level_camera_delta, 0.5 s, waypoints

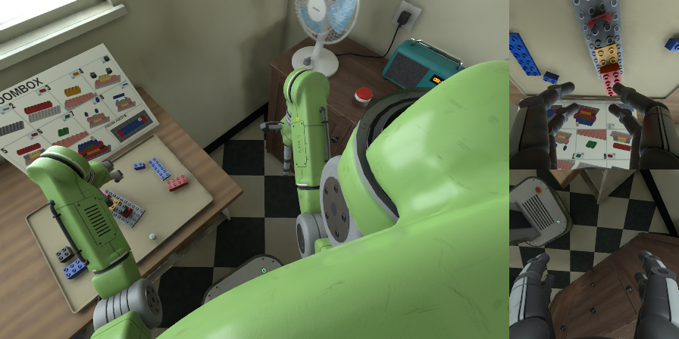R 102 621 390, -3 100 2, -10 -2 99, 126, tips 18 -74 147, 18 74 147, -18 74 147, -18 -74 147. L -448 633 285, -30 90 30, -72 -1 -69, 55, tips 19 35 146, 18 -37 147, -18 -32 147, -18 32 147. Base. Camera 1538, 0 89 46, 100 0 0

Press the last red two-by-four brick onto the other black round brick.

R500500500500500500500 L572503522499572500495t500499500i500503500m500499500r500501500 B500500500
